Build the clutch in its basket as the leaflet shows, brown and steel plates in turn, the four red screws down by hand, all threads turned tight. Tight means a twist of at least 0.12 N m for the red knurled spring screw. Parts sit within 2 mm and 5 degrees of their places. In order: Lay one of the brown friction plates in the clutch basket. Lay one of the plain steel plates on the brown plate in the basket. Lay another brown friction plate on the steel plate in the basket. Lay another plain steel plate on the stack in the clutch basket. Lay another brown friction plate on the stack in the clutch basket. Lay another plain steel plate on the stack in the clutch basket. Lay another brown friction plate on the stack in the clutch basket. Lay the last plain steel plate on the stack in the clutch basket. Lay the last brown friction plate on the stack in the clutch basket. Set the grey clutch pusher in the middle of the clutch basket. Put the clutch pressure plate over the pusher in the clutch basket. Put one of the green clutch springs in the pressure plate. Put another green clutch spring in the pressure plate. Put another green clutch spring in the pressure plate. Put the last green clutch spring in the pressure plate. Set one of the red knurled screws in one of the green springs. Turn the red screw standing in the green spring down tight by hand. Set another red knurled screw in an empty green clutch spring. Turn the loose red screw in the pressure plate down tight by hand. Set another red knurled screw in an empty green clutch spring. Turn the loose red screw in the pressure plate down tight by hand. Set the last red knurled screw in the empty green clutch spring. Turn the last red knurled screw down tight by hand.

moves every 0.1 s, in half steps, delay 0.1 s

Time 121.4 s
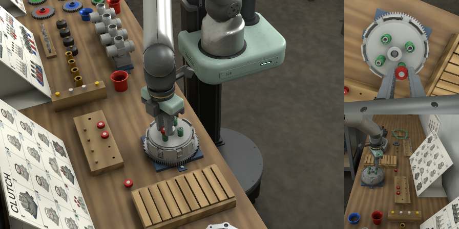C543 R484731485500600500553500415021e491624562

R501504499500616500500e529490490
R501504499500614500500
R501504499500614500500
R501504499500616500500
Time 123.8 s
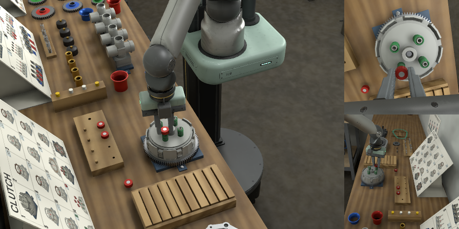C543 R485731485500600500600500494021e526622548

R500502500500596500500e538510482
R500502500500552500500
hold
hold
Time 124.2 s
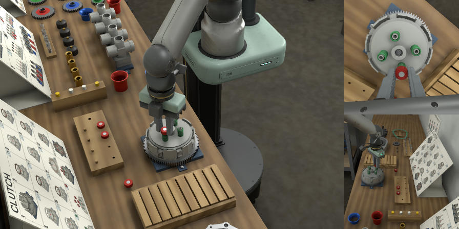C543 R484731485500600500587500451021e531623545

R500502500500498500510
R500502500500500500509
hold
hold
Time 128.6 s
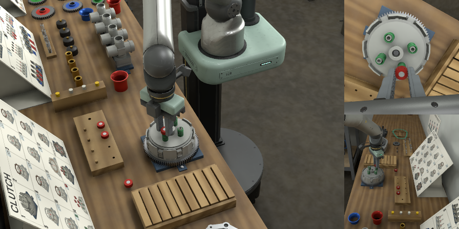C543 R484731485500600500562500422021e491625561

R501500499500614500500
R501500499500614500500
R501500499500614500500
R501500499500614500500
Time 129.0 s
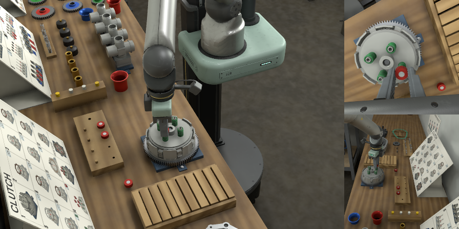C543 R484731485500600500478500402021e498622559

R501500499499614501500
R501500499499616501500e525496492
R501500499500616500500
R500500497500614500500
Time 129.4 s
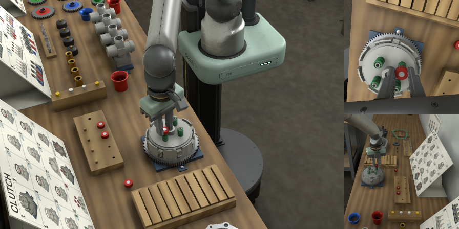C543 R484731486500600500410500456021e504621557

R500500497500614500500
R500500497499614501500
R500500497499614501500
R500500497500616500500
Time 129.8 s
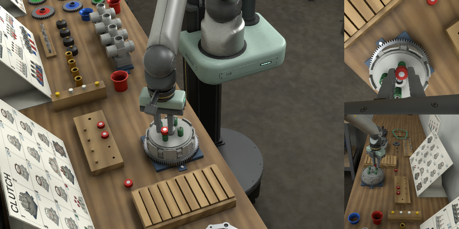C543 R485731486500600500409500541021e510620555

R499500496500616500500
R499500496499614501500
R497500497499614501500e517500493
R499500499500614500500
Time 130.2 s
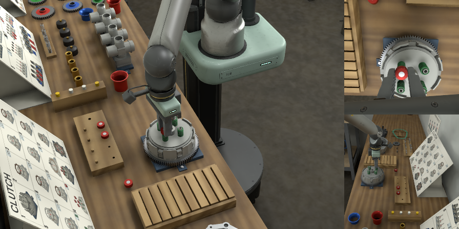C543 R485732485500600500475500597021e515620553

R499500499500614500500
R499500499500614500500
R499500499500616500500
R499500499501616501500
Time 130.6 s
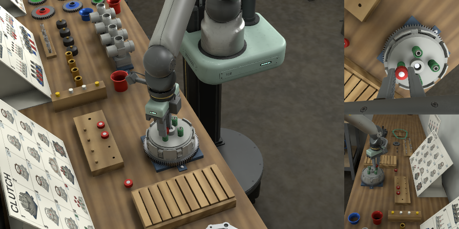C543 R485732485500600500559500581021e521621550

R499500499500614500500
R500500500500614500500
R500500500500614500500e522504489
R500500500500614500500
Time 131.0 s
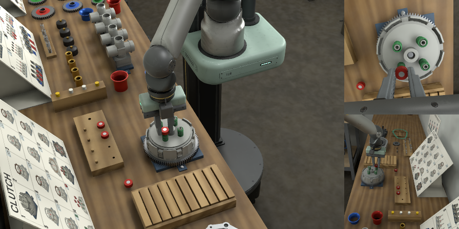C543 R485732485500600500600500505021e526622547

R500500500500612500500
R500500500500576500500
R500500500500528500500
hold
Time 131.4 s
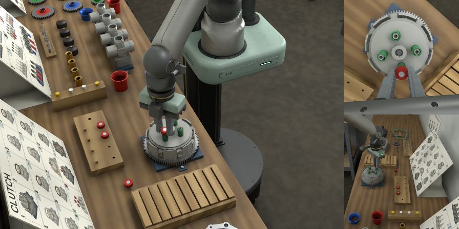C543 R484732485500600500587500451021e530623545

R500500500500500500500
hold
R500500500500500500510
hold
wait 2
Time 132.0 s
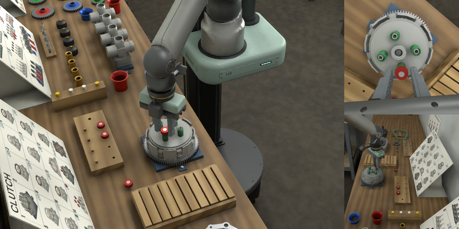C543 R484732485500600500587500451031e530623545

R500500500500496500500
R501500501500460500500
R501500501500414500500
R499500501500390500500
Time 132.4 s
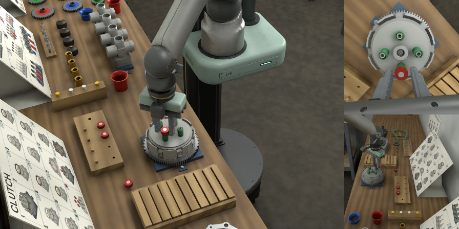C543 R485732485500600500598500482031e528622546

R500500500500386500500
R500500500500386500500
R500500500500386500500
R500500500500386500500
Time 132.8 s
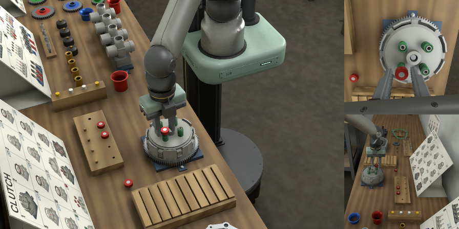C543 R485732485500600500576501565031e523621549

R500500500501386499500
R500500500501384499500
R500500500500384500500
R500500500500386500500
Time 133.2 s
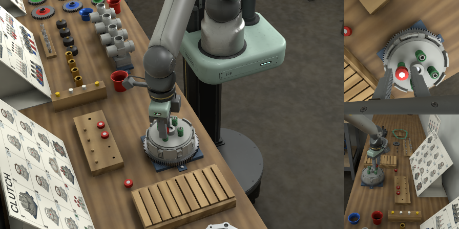C543 R485732485500600500497500600031e517620551

R500500500500386500500
R500500500500386500500
R500498500500386500500
R500500500501386499500e471502512
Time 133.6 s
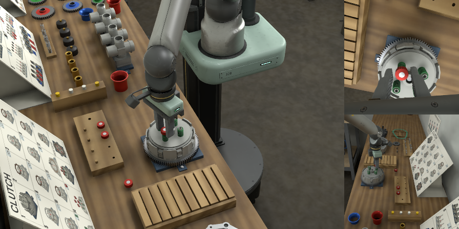C543 R485732485500600500421500561031e513620554

R500500500501386499500
R500500500500386500500
R500500500500384500500
R500500500500384500500
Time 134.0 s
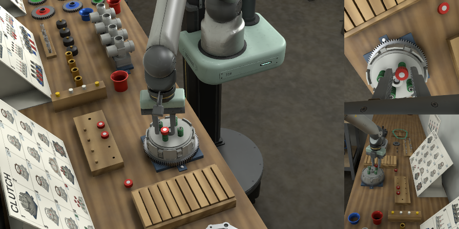C543 R485732485500600500403500477031e507621556

R500500500500386500500
R500500500500386500500
R500502500500386500500e467506511
R500500500500386500500
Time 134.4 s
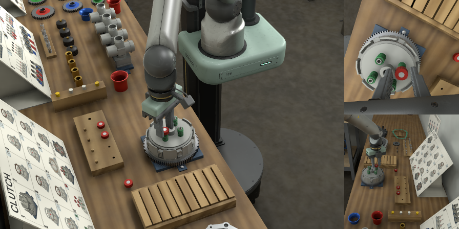C543 R485732485500600500457500410031e501622558

R500500500500386500500
R500500500500386500500
R500500500501386499500
R500500500500386500500
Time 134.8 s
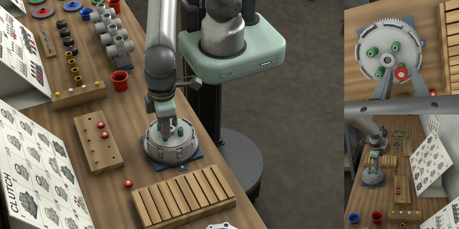C543 R485731485500600500543500409031e494623560

R500500500500384500500
R501500501500384500500
R500500500500390500469e454520514
R500500500500426500500
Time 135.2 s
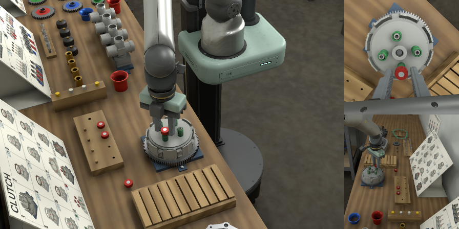C543 R485731485499600500597501475031e486627563

R497500500499472499500
hold
R500500500500504500500
R500502500500540500500
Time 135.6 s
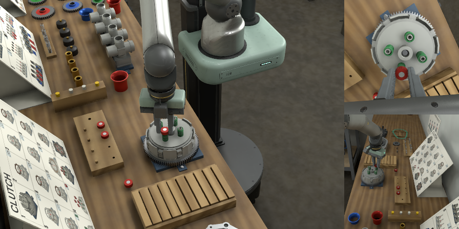C543 R485731485499600500599501487021e484627564

R500502500500588500500
R500502500500610500500
R500502500500614500500
R500502500500614500500
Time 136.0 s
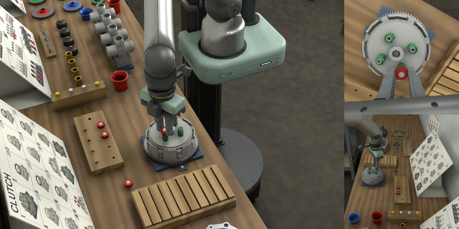C543 R485731485500600500553500415021e492624561

R500502500500616500500e526492490
R500502500500616500500
R500502500500614500500
R500502500500614500500
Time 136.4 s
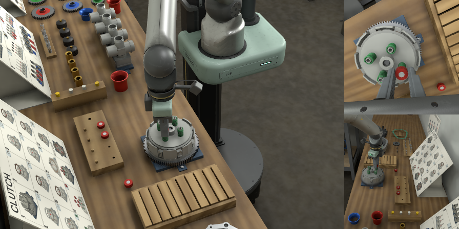C543 R485731485500600500478500402021e498622559

R500502500500614500500
R500502500500614500500
R500502500500616500500
R500502500500616500500
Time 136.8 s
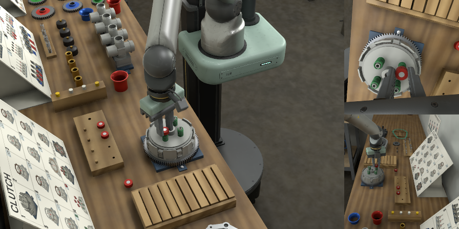C543 R485731485500600500410500456021e505621557

R500502500500614500500
R500502500500614500500
R500502500500614500500e519500491
R500502500501614501500
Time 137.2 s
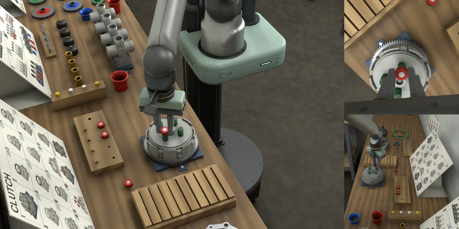C543 R485732485500600500409500541021e510620555

R500502500500614500500
R500502500500614500500
R500502500501614501500
R500502500501616501500
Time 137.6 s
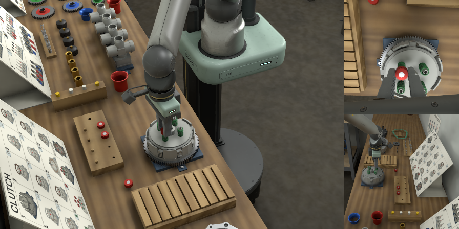C543 R485732485500600500474500597021e516620552

R500502500500616500500
R500502500500614500500e519502491
R500502500500614500500
R500502500500614500500
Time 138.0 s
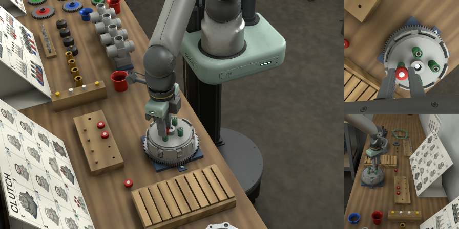C543 R485732485500600500559500581021e521621550

R500502500500614500500
R500502500500616500500
R500502500500616500500
R500502500500614500500
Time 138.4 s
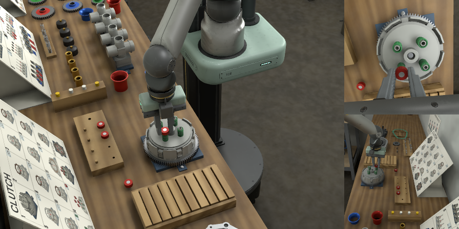C543 R485732485500600500600500505021e527622547

R500502500500610500500
R500502500500574500500
R500502500500530500500
hold
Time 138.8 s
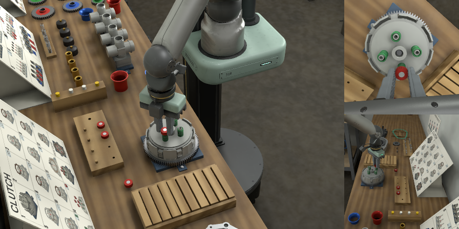C543 R485732485500600500587500451021e531623545

hold
R500502500500498500510
R500502500500498500509
hold
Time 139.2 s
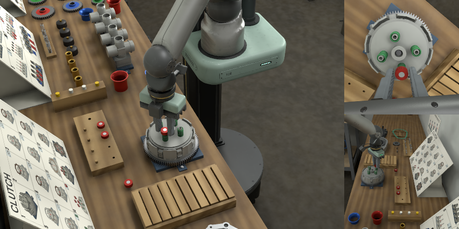C543 R485732485500600500587500451030e531623545

hold
R500500500500498500500
R500500500500460500500
R499500499500412500500
R499500499500390500500
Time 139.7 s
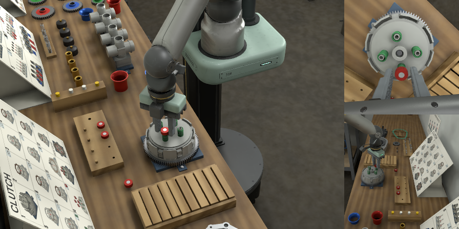C543 R484732485500600500598500483030e529623546

R500500500501386499500
R501500501501386499500
R500500500500386500500
R500498500500386500500
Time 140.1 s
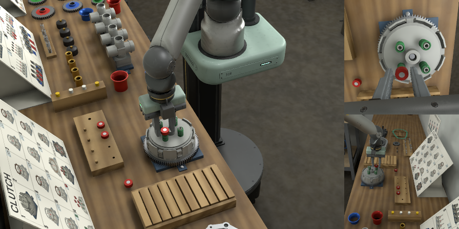C543 R485732485500600500576500565030e523622548

R500498500500386500500
R500500500499386499500
R500502500499384499500
R500500500500384500500e468498512
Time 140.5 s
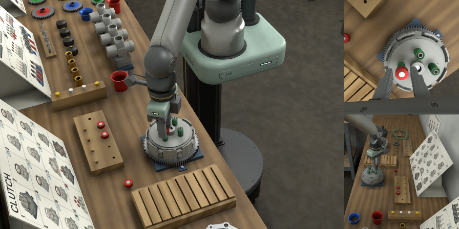C543 R485732485500600500509500600030e518621551

R500500500500386500500
R500500500500386500500
R500500500500386500500
R500500500500386500500
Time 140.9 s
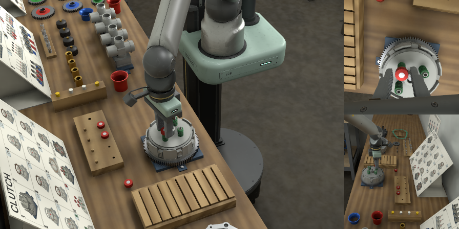C543 R485732485500600500428500569030e512620554

R500500500500386500500
R500500500500386500500
R500500500500386500500
R500500500500386500500
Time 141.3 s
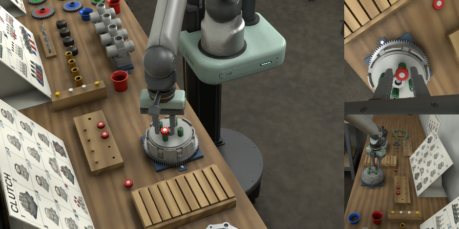C543 R485732485500600500401500488030e507621556

R500500500500384500500
R500500500500384500500e468506512
R500500500500386500500
R499500501500386500500
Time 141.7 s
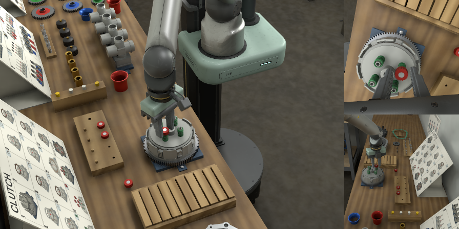C543 R485732485500600500447500415030e500622558

R500500500500386500500
R500502500500386500500
R500502500500386500500
R500500500500386500500
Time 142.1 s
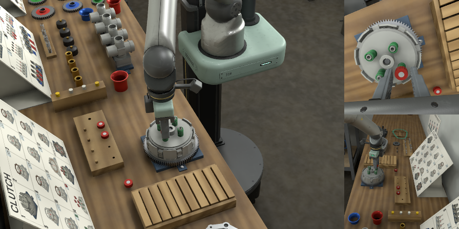C543 R484732485500600500543500410030e494624560

R500500500500386500500e461514513
R500500500500386500500
R500500500499388499500
R501500499499424499500e464516511
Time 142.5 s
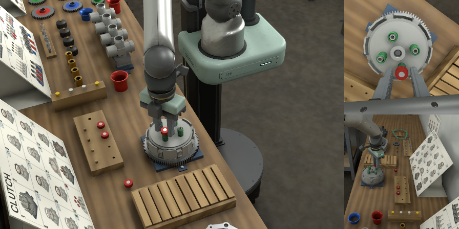C543 R484732485500600500594500465030e486627563

R500500500500472500470
hold
hold
hold
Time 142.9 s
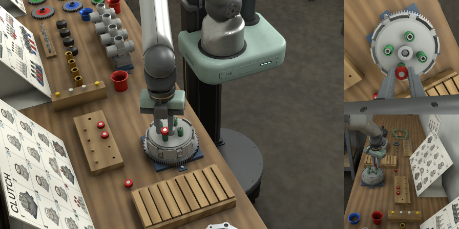C543 R485732485500600500599500488021e483628564

R500500500500504500500
R500500500500540500500
R500500500500586500500
R500500500500610500500
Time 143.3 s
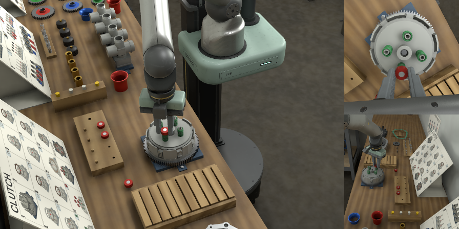C543 R484732485500600500594500466021e487626563

R501502501500614500500
R501502501500614500500
R501500501501614499500
R500500500500616500500
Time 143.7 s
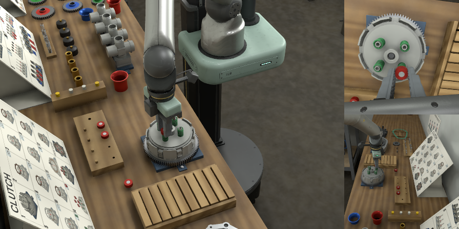C543 R484732485500600500533500406021e495623560

R501502499500616500500
R501500499500614500500e523496490
R501500499500614500500
R501500499500614500500
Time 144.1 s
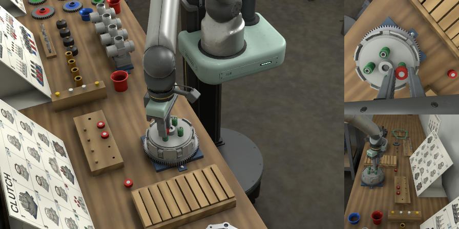C543 R484732486500600500448500415021e501622558

R501500499500614500500
R501502499500614500500
R500502497500614500500
R500502497500614500500
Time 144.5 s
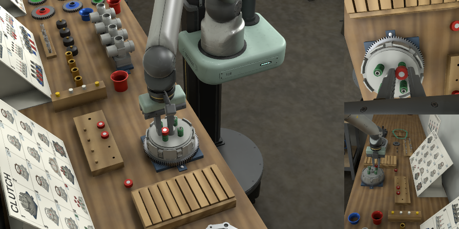C543 R485732486500600500401500487021e507621555

R500500497500616500500
R500500497500616500500
R499500499500614500500e517500493
R499500499500614500500
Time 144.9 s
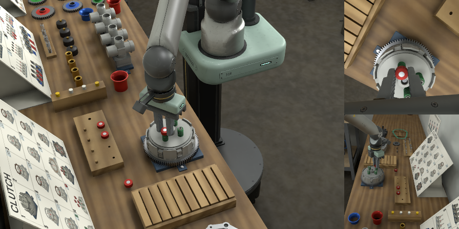C543 R485732486500600500428500569021e513621553

R499500499500614500500
R499500499501614501500
R499500499501614501500
R499500499501616501500
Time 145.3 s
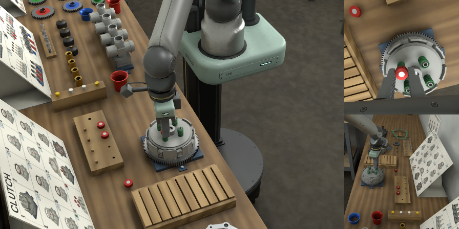C543 R485732485500600500507500600021e518621551

R497500500501614501500
R497500500500614500500
R500500500500616500500e520502490
R500500500501616501500
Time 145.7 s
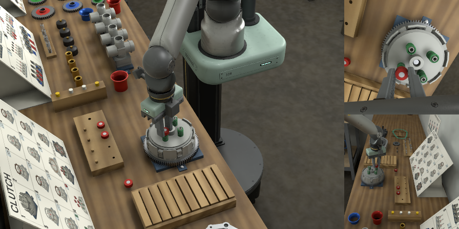C543 R485732485501600500588499548022e523622548

R500502500501616501500
R500502500499616501500
R500502500500614500500
R500502500500578500500
